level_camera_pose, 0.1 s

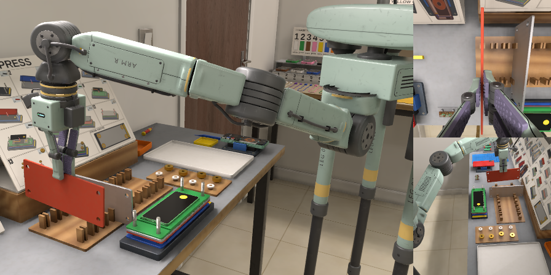R -273 304 708, -6 100 3, 45 1 89, 3. Base. Camera 1306, 1 31 95, 100 -3 0
R432576427494600503545501589003 B500500500

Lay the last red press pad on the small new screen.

R441567423477597513545499589000
